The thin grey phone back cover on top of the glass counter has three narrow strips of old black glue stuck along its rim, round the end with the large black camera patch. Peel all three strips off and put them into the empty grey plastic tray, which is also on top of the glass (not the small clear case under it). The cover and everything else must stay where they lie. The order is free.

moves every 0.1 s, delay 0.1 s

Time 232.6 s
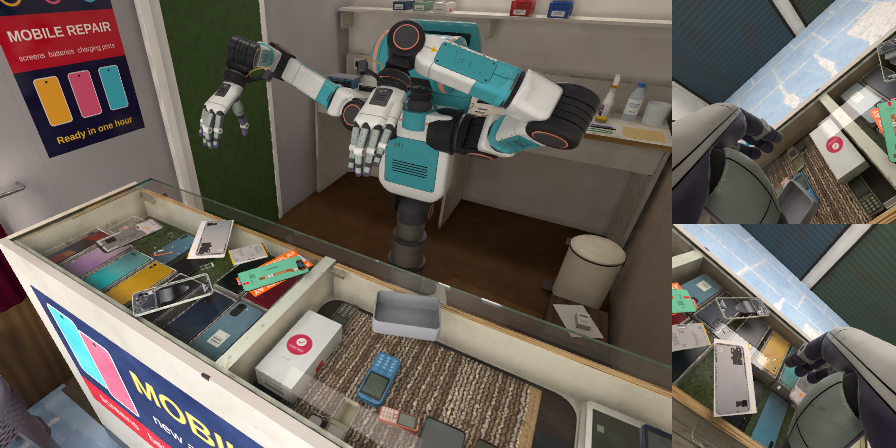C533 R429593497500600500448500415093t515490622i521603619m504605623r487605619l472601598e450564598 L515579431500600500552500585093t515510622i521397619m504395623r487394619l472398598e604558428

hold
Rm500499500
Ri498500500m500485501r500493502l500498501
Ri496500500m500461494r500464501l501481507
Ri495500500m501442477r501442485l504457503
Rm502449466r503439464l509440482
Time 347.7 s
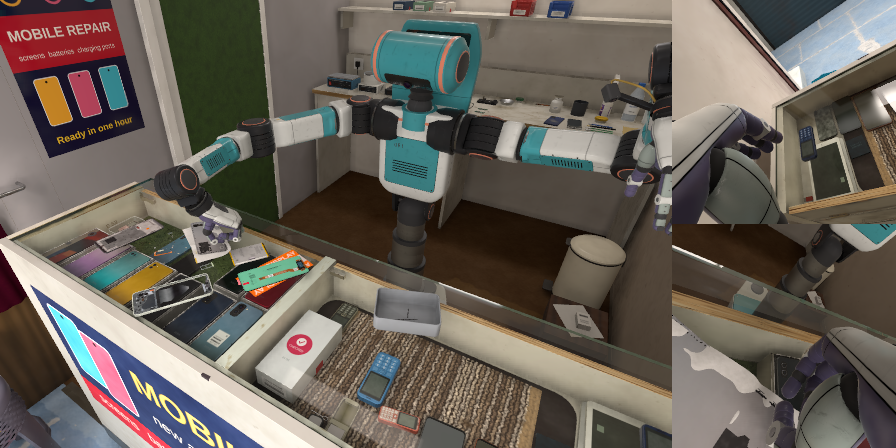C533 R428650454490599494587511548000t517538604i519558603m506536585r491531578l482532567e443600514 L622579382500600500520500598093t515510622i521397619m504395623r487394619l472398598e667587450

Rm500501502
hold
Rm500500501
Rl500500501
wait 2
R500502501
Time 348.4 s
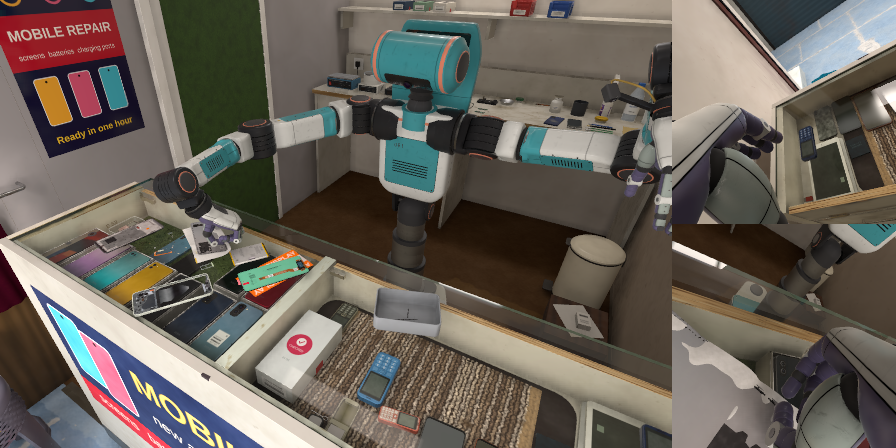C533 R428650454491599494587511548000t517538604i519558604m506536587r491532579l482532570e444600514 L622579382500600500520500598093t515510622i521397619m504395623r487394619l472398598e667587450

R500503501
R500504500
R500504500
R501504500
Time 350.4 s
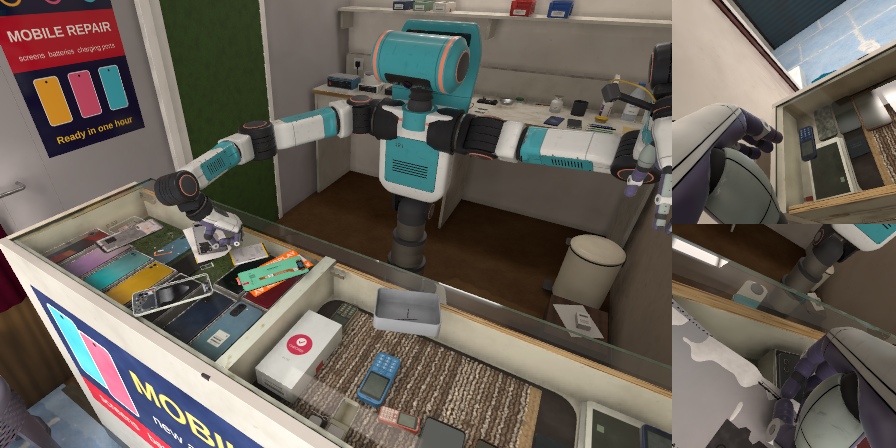C533 R428652454490599494587511548000t518541603i520554603m506536587r491532579l482532570e444601514 L622579382500600500520500598093t515510622i521397619m504395623r487394619l472398598e667587450

R500504501i500496499
Ri500496499
Rt500500501i500499499
Rt501505498i501496497m500499497r500499497l501499498
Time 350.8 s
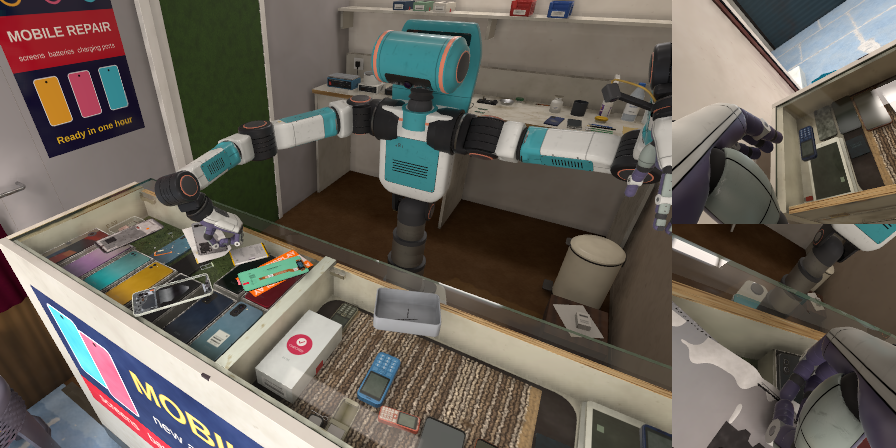C533 R428653454490599494587511549000t518539603i520552602m506536587r491532579l482532570e444602514 L622579382500600500520500598093t515510622i521397619m504395623r487394619l472398598e667587450

Rt501509496i502493495m500498496r500499496l501499496
Rt501510496i502491494m500498496r500499496
Rt501509496m500498496r500499496l502499496
Rm500498496r500499496l501500496
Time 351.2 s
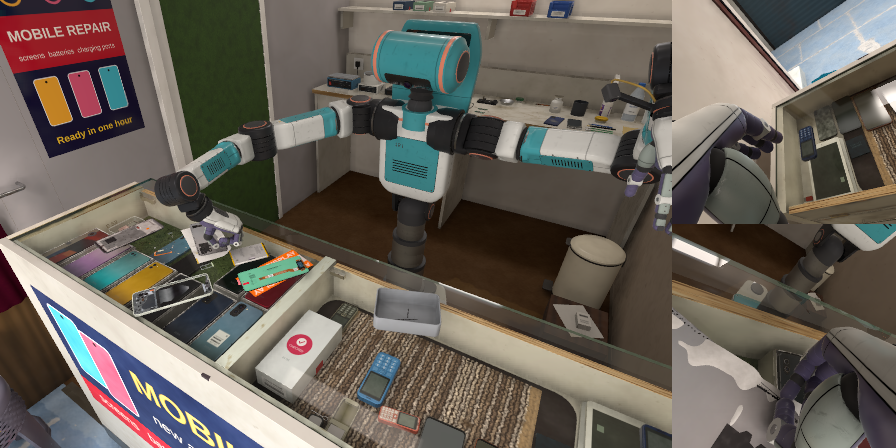C533 R428653454490599494587511548000t517541602i520552602m506534582r491530575l483531566e444602514 L622579382500600500520500598093t515510622i521397619m504395623r487394619l472398598e667587450

Rm500499496r500499496l501500496
Rm500499496r500499496l501499496
Rm500499496r500499496l501500496
Rm500499496r500499496l500500496
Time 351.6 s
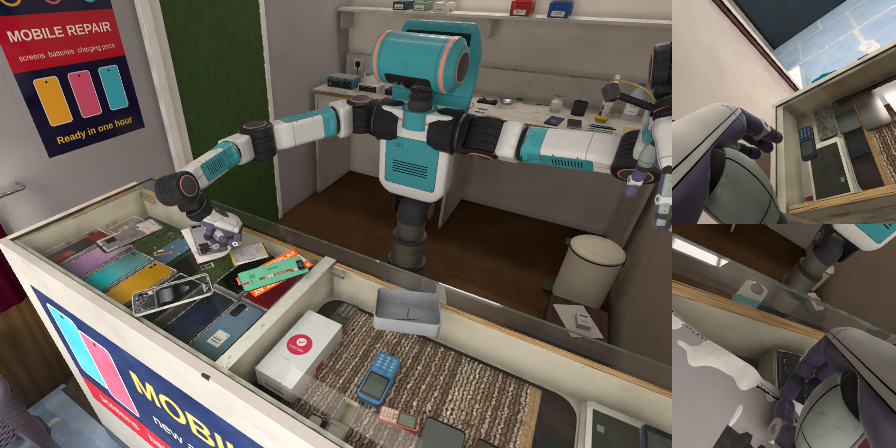C533 R428653454490599494587511548000t517541602i520552602m507533577r492529570l484531560e444602514 L622579382500600500520500598093t515510622i521397619m504395623r487394619l472398598e667587450

Rm500499496r500499496
Rm500499496r500500496l500500498
hold
Rm500500497r500500497
hold
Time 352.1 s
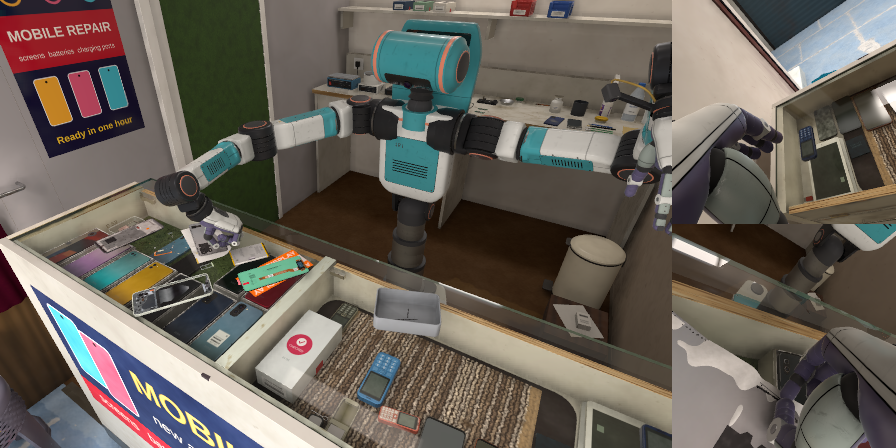C533 R428653454490599494587511548000t517541602i520552602m507532571r492528565l483531556e444602514 L622579382500600500520500598093t515510622i521397619m504395623r487394619l472398598e667587450

Rm500501498r500500497
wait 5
R500502500
Re500497498
hold
R500501500
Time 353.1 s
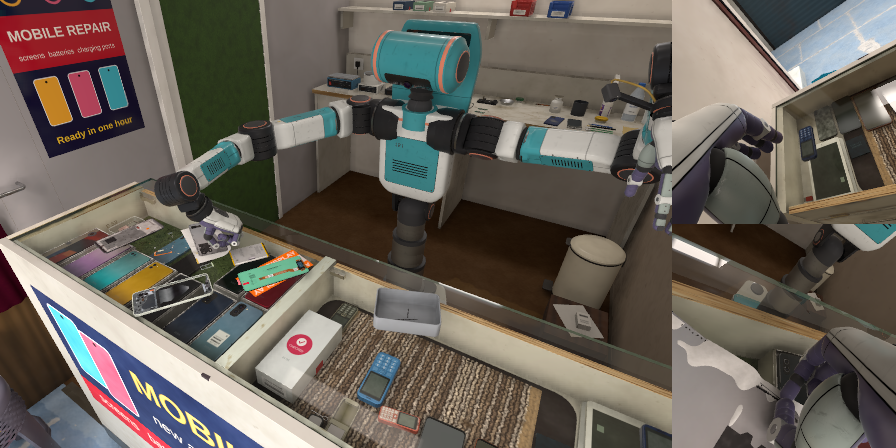C533 R428653454490599494587511549000t517541602i520552602m507532570r492528565l483531556e444601514 L622579382500600500520500598093t515510622i521397619m504395623r487394619l472398598e668587450

hold
hold
R500500501
hold
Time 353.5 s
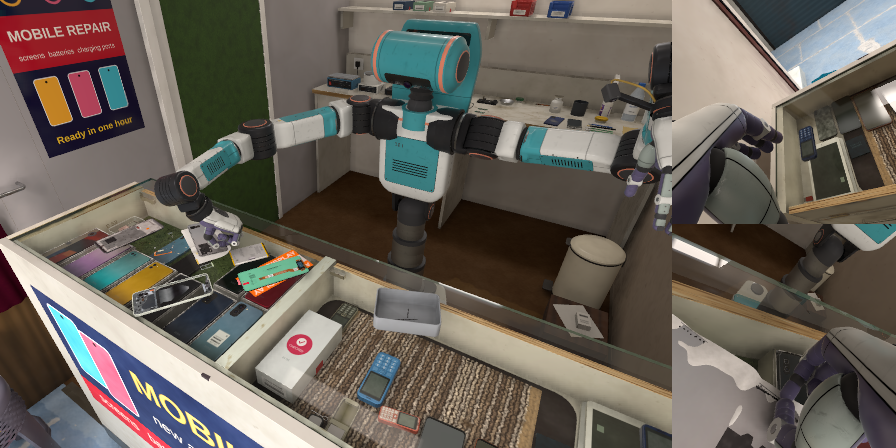C533 R428653454490599494587511549000t517541602i520552602m507532570r492528565l483531556e444601514 L622579382500600500520500598093t515510622i521397619m504395623r487394619l472398598e668587450

hold
hold
R500500500t501510495
R500499500
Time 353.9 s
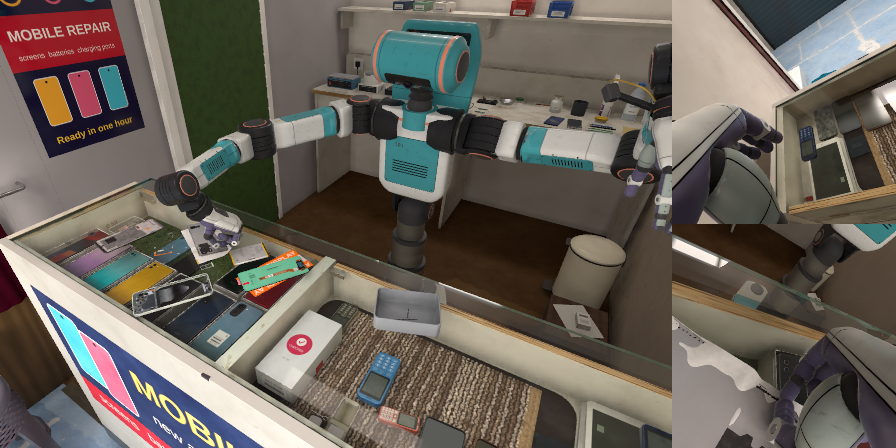C533 R428652454490599494587511549000t518541603i520551601m507532570r492528565l483531556e444601514 L622579382500600500520500598093t515510622i521397619m504395623r487394619l472398598e668587450

hold
R500498500t501506496i501495497l500500501
Rt501503498i501497498m500500503r500501500l500500504
R500498500t501504498m500501505r500501502l500500505
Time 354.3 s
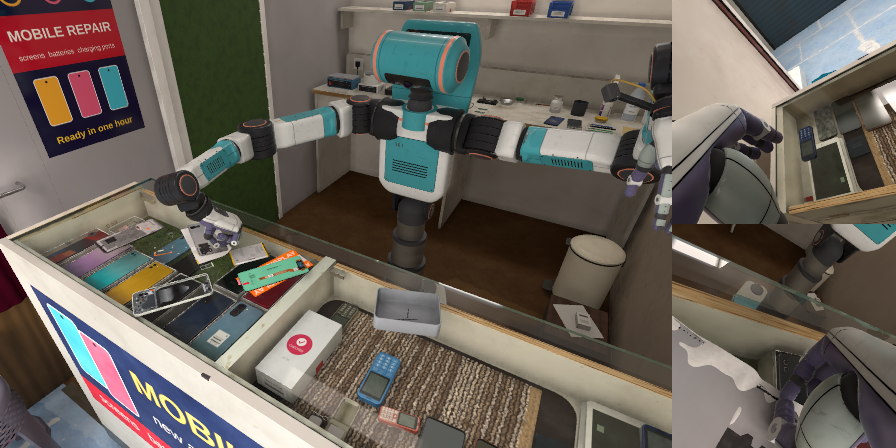C533 R428652454491599494587511549000t517541603i520551601m507532570r492528565l483531556e444600514 L622579382500600500520500598093t515510622i521397619m504395623r487394619l472398598e668587450

R500498500t501505497
R500497500i500495497
R500497501t501506497
Rt501507496i500494496
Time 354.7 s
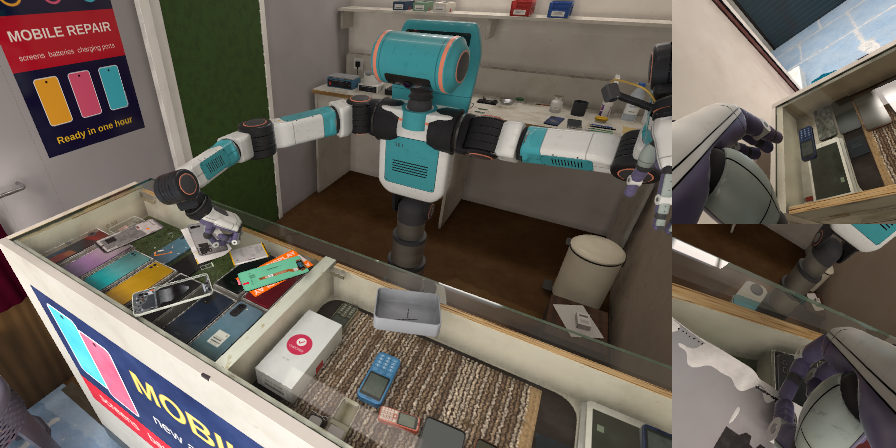C533 R428651454491599494587511549000t518541603i521551602m507533575r492529568l483531560e444600514 L622579382500600500520500598093t515510622i521397619m504395623r487394619l472398598e668587450

Rm500499499r500500498l501500500
Rt501508495i500493495m500499498r500500497
Rt501509495i501493495m500499497l501500499
Rt502510494m500500497r499500496l501500499
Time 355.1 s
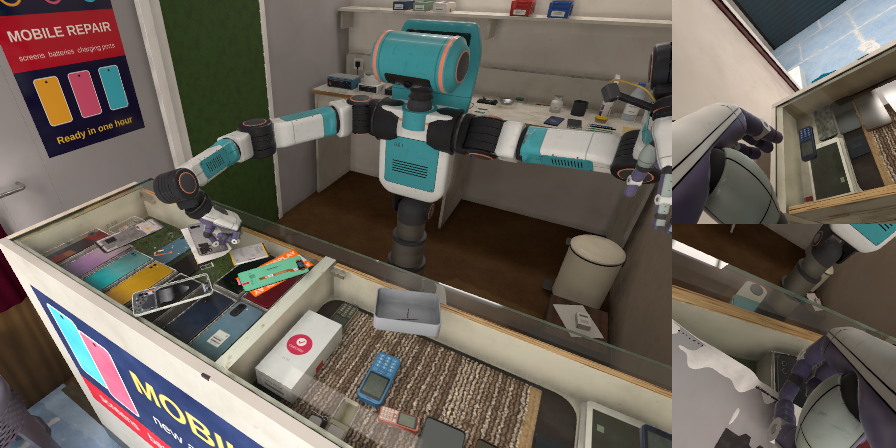C533 R428651454491599494587511548000t517541604i521550601m507533574r492529567l483531559e443600514 L622579382500600500520500598093t515510622i521397619m504395623r487394619l472398598e668587450

Ri501493495l500500499
Rm500500498l500500499
hold
Rr500500498
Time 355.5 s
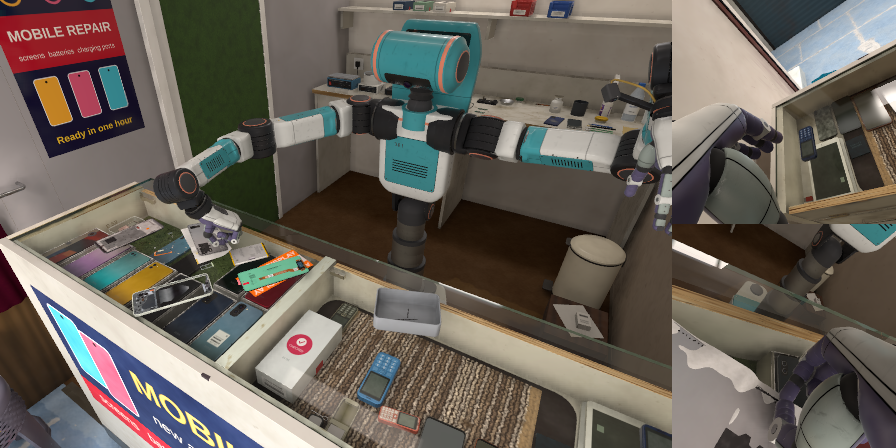C533 R428651454491599494587511549000t517541604i520550601m507533570r492529564l483531557e444600514 L622579382500600500520500598093t515510622i521397619m504395623r487394619l472398598e668587450

Rm500500499
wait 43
R500498500501501500500
R500496500501504500500
R500495500500506500500
R500494501499507500500
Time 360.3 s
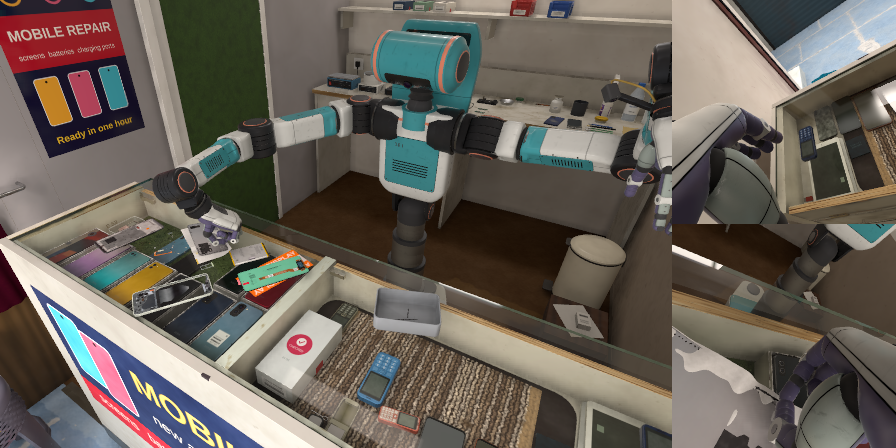C533 R428650454490599496589511544000t517541604i520550601m507533570r492529564l483531557e443600514 L622579382500600500520500598093t515510622i521397619m504395623r487394619l472398598e668587450

R500493500500507500500
R500492500500507500500
R500494500500505500500
hold
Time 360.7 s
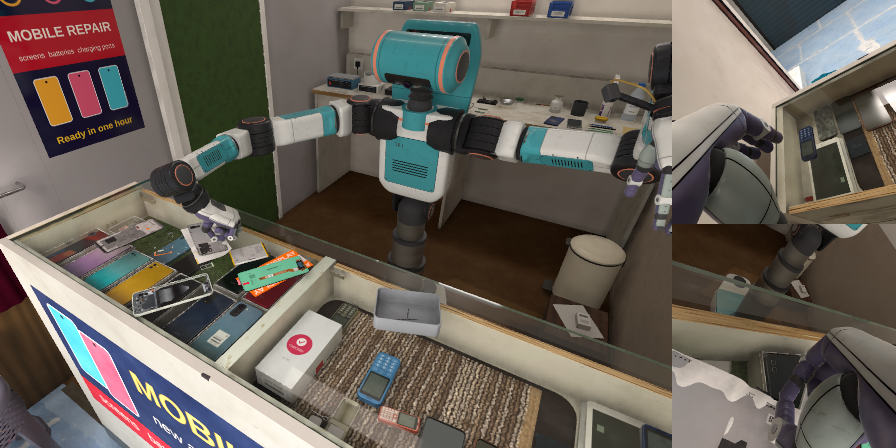C533 R428647454490599496593511535000t517541604i520550601m507533570r492529564l483531557e442599516 L622579382500600500520500598093t515510622i521397619m504395623r487394619l472398598e668587450

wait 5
R500500501
hold
hold
hold
R503491499
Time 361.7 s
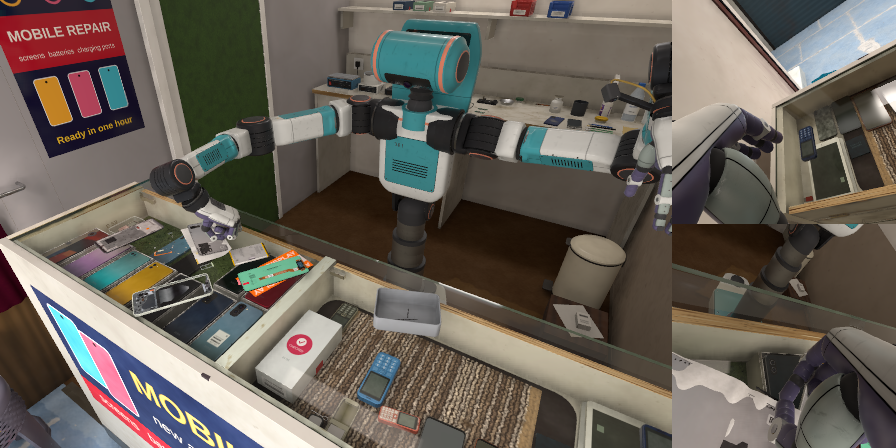C533 R427647454490599496593511535000t517541604i520550601m507533570r492529564l483531557e442599516 L622579382500600500520500598093t515510622i521397619m504395623r487394619l472398598e668587450

R507480496
R515472492500501500500
R523471488500503499500
R532478482500504499500e505490492
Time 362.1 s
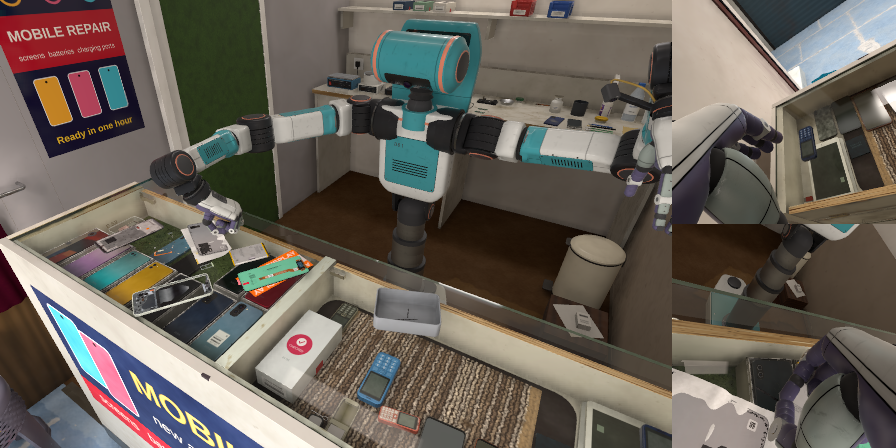C533 R432638452490599497594511534000t517541604i520550601m507533570r492529564l483531557e443595514 L622579382500600500520500598093t515510622i521397619m504395623r487394619l472398598e668587450

R539487477500506499500e507495489
R543493475500507499500e508500487
R544498475501506498500e510500486
R544500476500506498500
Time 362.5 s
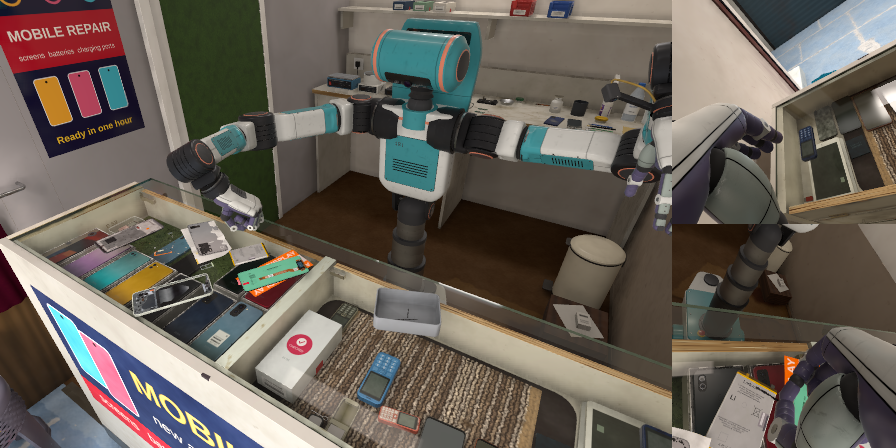C533 R449633442491600498596509525000t517541604i520550601m507533570r492529564l483531557e447593508 L622579382500600500520500598093t515510622i521397619m504395623r487394619l472398598e668587450

R543500475500507498500
R544499475500507498500
R544500476500507499500
R544500475499506499500e516501481
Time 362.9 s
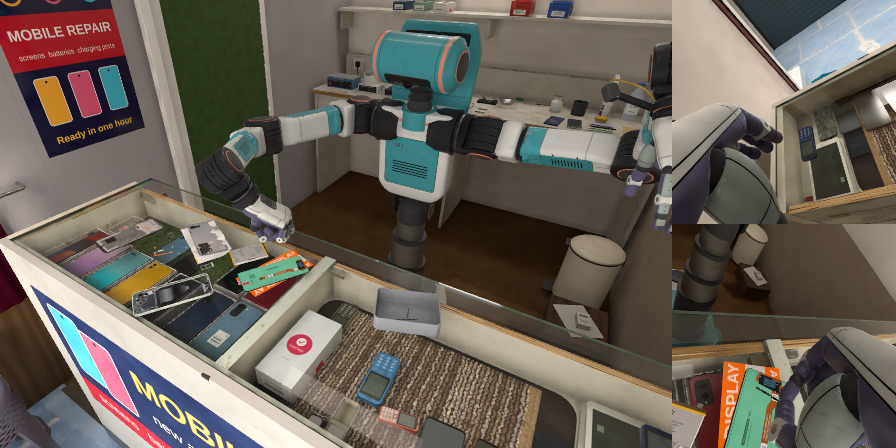C533 R469633430493600500599507515000t517541604i520550601m507533570r492529564l483531557e453595501 L622579382500600500520500598093t515510622i521397619m504395623r487394619l472398598e667587450

R543500475499506498500e517498482
R543499476500507498500
R544499476500507499500
R544499475499506499500
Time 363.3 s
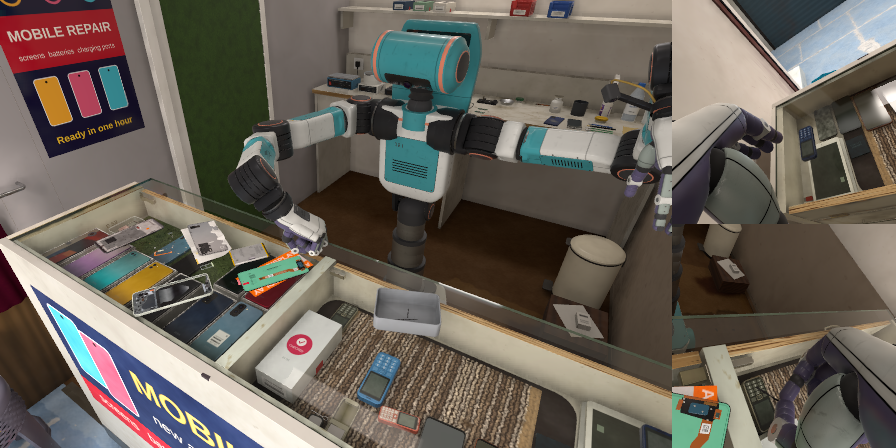C533 R488633419495600501600505506000t517541604i520550601m507533570r492529564l483531557e462595492 L622579382500600500520500598093t515510622i521397619m504395623r487394619l472398598e668587450

R544499475499506498500
R543500475499507498500e526497482
R543500475499507499500
R543500475499507499500
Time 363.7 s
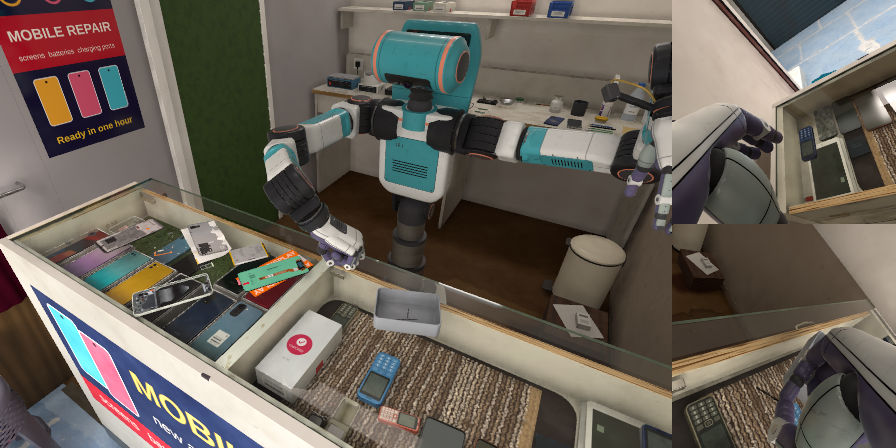C533 R508633408497600500600503495000t517541604i520550601m507533570r492529564l483531557e474594483 L622579382500600500520500598093t515510622i521397619m504395623r487394619l472398598e668587450

R544502476500506499500
R541505478500506499500
R537507479499506499500
R528508484499505499500
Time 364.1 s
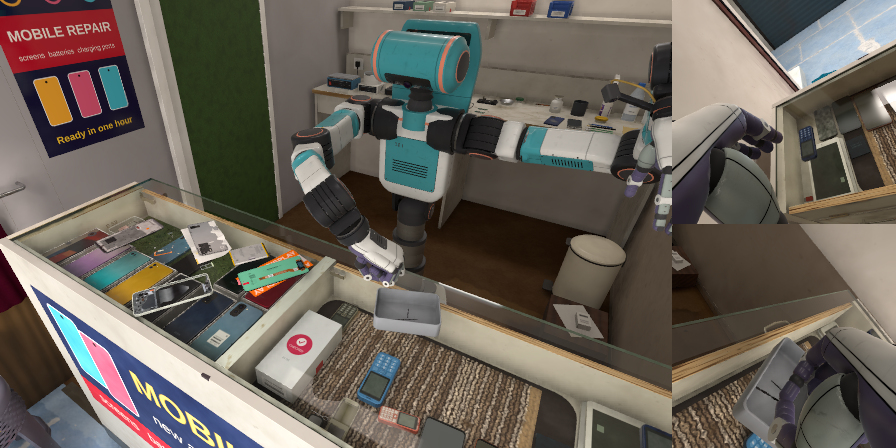C533 R526635398499600501599501486000t517541604i520550601m507533570r492529564l483531557e491595475 L622579382500600500520500598093t515510622i521397619m504395623r487394619l472398598e668587450

R521508488499503499500
R511505494
R504501498499501500500
hold
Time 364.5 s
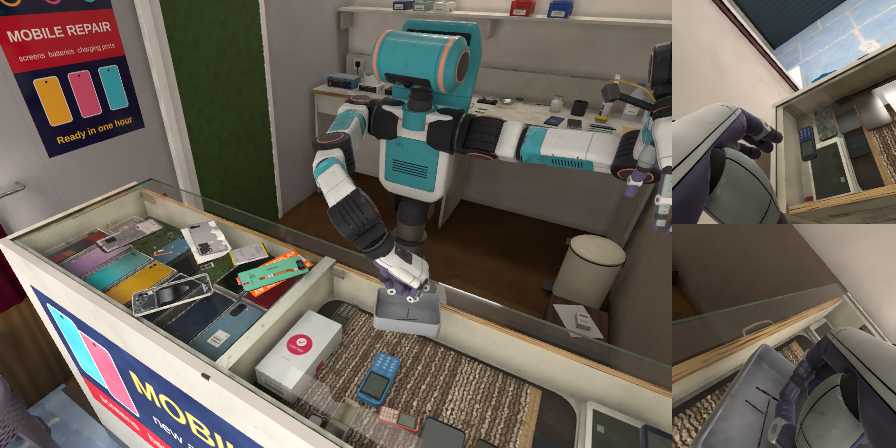C533 R534638393500600501598500482000t517541604i520550601m507533570r492529564l483531557e498596473 L622579382500600500520500598093t515510622i521397619m504395623r487394619l472398598e668587450

hold
R500509501
R500519501
R500522500
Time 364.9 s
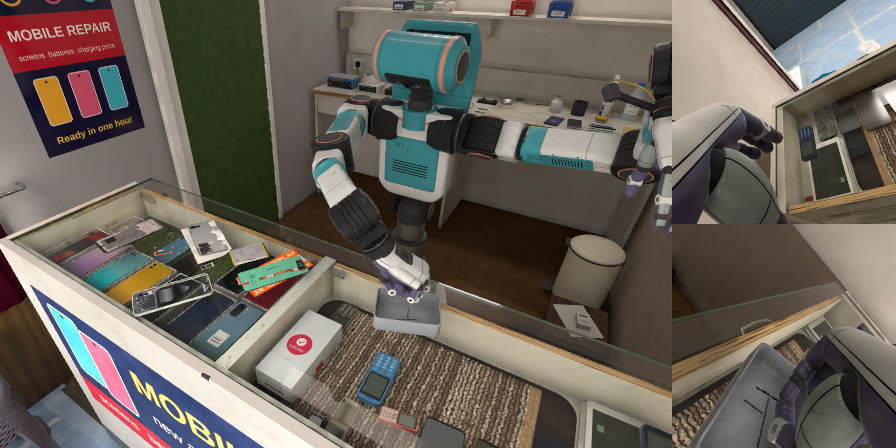C533 R534641393500600500598500482000t517541604i520550601m507533570r492529564l483531557e497598473 L622579382500600500520500598093t515510622i521397619m504395623r487394619l472398598e668587450

R500519500e500507500
R500516501
R500512501
R500507501
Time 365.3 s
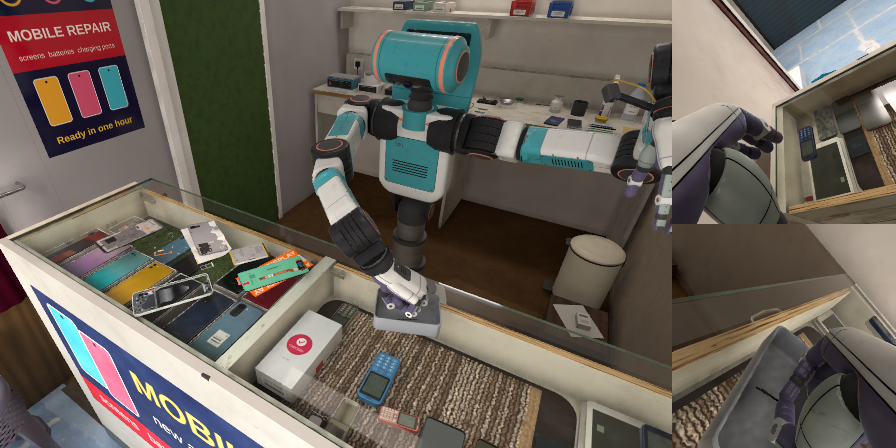C533 R534649393500600500598500482000t517541604i520550601m507533570r492529564l483531557e497601473 L622579382500600500520500598093t515510622i521397619m504395623r487394619l472398598e668587450

hold
hold
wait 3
R499499500
hold
